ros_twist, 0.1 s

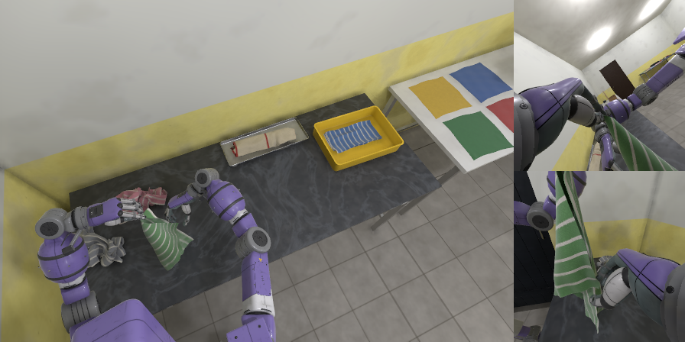R 533 -69 271, -51 30 -81, 40 91 9, 28, tips 15 25 124, 21 68 125, 4 68 125, -13 69 122. L 507 7 488, -6 -67 -74, 6 74 -67, 0, tips 14 -47 123, 22 -53 126, 4 -45 125, -12 -47 121. Base. Camera 94 -214 1308, 45 -19 -87, -38 -92 0

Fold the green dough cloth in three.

right_twist: {linear: {x: -0.003, y: -0.009, z: -0.001}, angular: {x: 0.00, y: 0.00, z: 0.00}}
right_gripper: {position: 0.028}
right_thumb: {thumb_x: 0.000, thumb_y: 0.000, thumb_z: 0.000}
right_index: {index_x: 0.000, index_y: 0.000, index_z: 0.000}
right_middle: {middle_x: 0.000, middle_y: 0.000, middle_z: 0.000}
right_ring: {ring_x: 0.000, ring_y: 0.000, ring_z: 0.000}
left_twist: {linear: {x: 0.000, y: 0.000, z: 0.000}, angular: {x: 0.00, y: 0.00, z: 0.00}}
left_gripper: {position: 0.000}
left_thumb: {thumb_x: 0.000, thumb_y: 0.000, thumb_z: 0.000}
left_index: {index_x: 0.000, index_y: 0.000, index_z: 0.000}
left_middle: {middle_x: 0.000, middle_y: 0.000, middle_z: 0.000}
left_ring: {ring_x: 0.000, ring_y: 0.000, ring_z: 0.000}
cmd_vel: {linear: {x: 0.000, y: 0.000}, angular: {z: 0.00}}
